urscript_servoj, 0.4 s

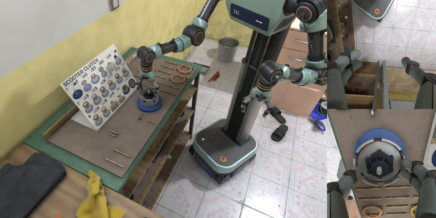R joints 34 -5 61 -5 -95 64, 594 -196 109, 0 -1 -100, 47 -88 1, 78, tips 0 -48 145, 12 47 147, -12 47 147. L joints -21 21 136 21 -112 -43, 289 278 159, 0 -1 -100, -51 86 -1, 78, tips 0 48 145, 12 -47 147, -12 -47 147. Torso joints 891. Base. Camera 1068 651 940, -39 -58 -71, -82 57 -1
servoj([0.5994, -0.0874, 1.0684, -0.0813, -1.6649, 1.1193]) # right
rq_move(98) # right
set_thumb([0.000, -0.048, 0.145]) # right
set_index([0.012, 0.047, 0.147]) # right
set_middle([-0.012, 0.047, 0.147]) # right
servoj([-0.3617, 0.3623, 2.3730, 0.3704, -1.9574, -0.7562]) # left
rq_move(98) # left
set_thumb([0.000, 0.048, 0.145]) # left
set_index([0.012, -0.047, 0.147]) # left
set_middle([-0.012, -0.047, 0.147]) # left
set_torso([0.891])
set_base([0.000, 0.000, 0.0000])

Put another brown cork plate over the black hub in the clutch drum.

servoj([0.4601, -0.0693, 1.3109, -0.0719, -1.7657, 1.0941]) # right
rq_move(86) # right
set_thumb([0.000, -0.051, 0.145]) # right
set_index([0.012, 0.050, 0.147]) # right
set_middle([-0.012, 0.050, 0.147]) # right
servoj([-0.3630, 0.3621, 2.3748, 0.3699, -1.9574, -0.7558]) # left
rq_move(96) # left
set_index([0.012, -0.048, 0.147]) # left
set_middle([-0.012, -0.048, 0.147]) # left
set_base([0.000, 0.000, 0.0001])
